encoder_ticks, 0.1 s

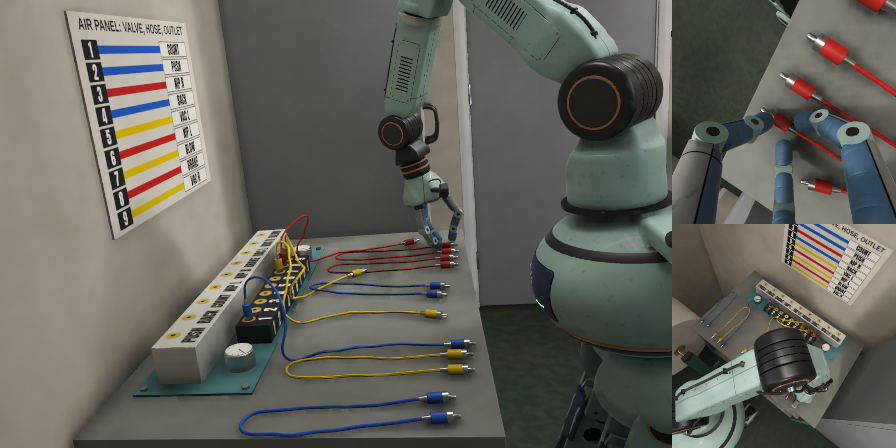R joints 38 38 118 -13 34 -26, 264 -265 875, -28 0 -96, 96 0 -28, 24, tips 0 -20 147, 18 10 147, -18 10 146. Torso joints 322. Base. Camera 253 1000 1271, 18 -95 -26, -98 -16 -11
2478,2481,3396,1895,2435,1754,24,0,-20,147,18,10,147,-18,10,146,322,0,0,2048

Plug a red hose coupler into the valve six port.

2480,2487,3400,1890,2424,1758,24,0,-20,147,18,10,147,-17,10,147,322,0,0,2048
